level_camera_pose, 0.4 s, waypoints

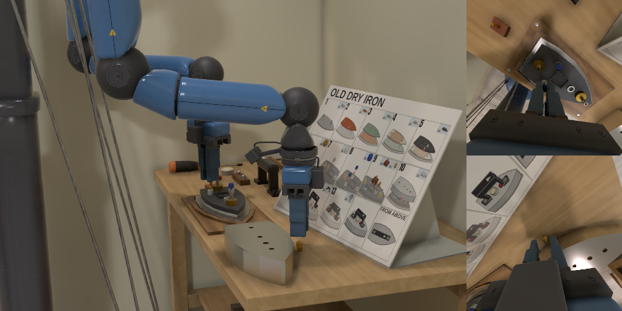R 110 448 1377, 0 100 0, -22 0 -98, 26. L -64 416 1668, 0 100 0, 66 0 -75, 11. Base. Camera 1296, -1 22 98, 100 3 0
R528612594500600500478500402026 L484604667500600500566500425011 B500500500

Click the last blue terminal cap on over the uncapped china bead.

R527612594500600501478501402026 L484607667500600500566500425000 B501500500
